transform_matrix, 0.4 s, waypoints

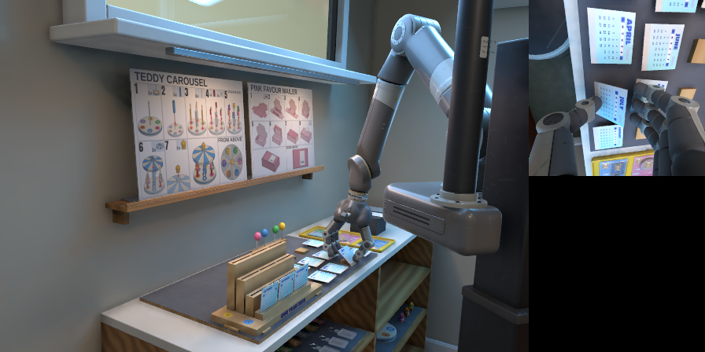R 549 32 43, 12 9 -99, 77 62 15, 50, tips 0 -38 176, 30 36 178, 0 36 178, -30 36 178. Base. Camera -671 697 478, 94 -30 -14, -30 -95 3
matrix: -0.628 0.769 0.120 0.549 0.778 0.621 0.095 0.032 -0.001 0.153 -0.988 0.043; gripper: 0.050; thumb: 0.000 -0.038 0.176; index: 0.030 0.036 0.178; middle: 0.000 0.036 0.178; ring: -0.030 0.036 0.178
base: 0.000 0.000 0.000

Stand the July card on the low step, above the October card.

matrix: -0.629 0.766 0.133 0.545 0.778 0.619 0.111 0.028 0.003 0.173 -0.985 0.043; gripper: 0.037; index: 0.030 0.021 0.178; middle: 0.000 0.021 0.178; ring: -0.030 0.021 0.178
